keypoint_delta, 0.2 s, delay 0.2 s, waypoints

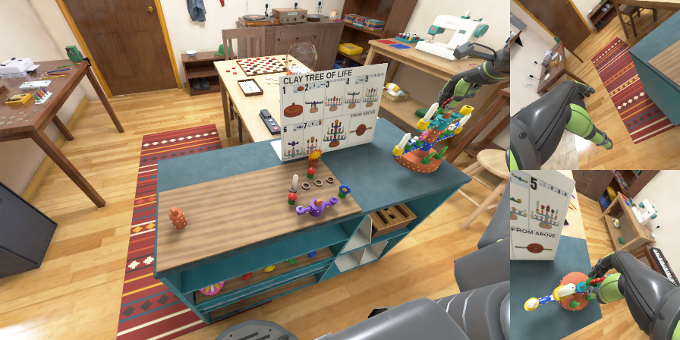R 579 303 569, -1 100 0, 32 0 95, 15, tips 15 32 124, 24 61 125, 6 62 126, -10 43 56, -22 42 51. L -487 269 138, -1 100 1, 30 1 -95, 96, tips 15 12 123, 21 -106 124, 4 -106 125, -13 -107 122, -28 -104 102. Base. Camera 534, 0 71 70, 100 0 0

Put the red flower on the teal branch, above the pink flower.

R500507499504501515495501488t500517494i499493498m500490496r500500500l501499500 L499500501501499497500502497 B500500500
